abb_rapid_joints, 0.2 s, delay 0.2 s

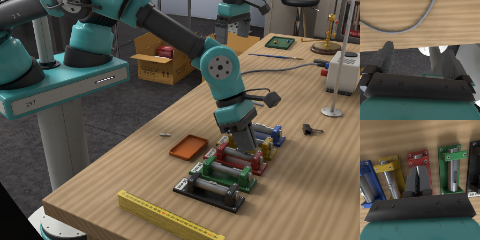R joints -20 71 58 -39 38 27, 869 24 57, 42 6 -91, 27 -96 7, 5. L joints 1 24 111 -27 48 19, 563 341 182, 0 0 -100, 0 -100 0, 94. Camera 1302 -602 517, -64 61 -47, 70 72 -1
T_ROB_R: MoveAbsJ [-19.6,71.5,57.8,-38.8,37.7,27.1], vmax, fine, tool0;
T_ROB_R: g_MoveTo 4.8;
T_ROB_L: MoveAbsJ [0.6,24.4,111.0,-27.5,47.7,18.6], vmax, fine, tool0;
T_ROB_L: g_MoveTo 94.0;

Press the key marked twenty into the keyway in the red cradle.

T_ROB_R: MoveAbsJ [-19.6,71.0,59.0,-38.6,36.7,27.5], vmax, fine, tool0;
T_ROB_R: g_MoveTo 0.0;
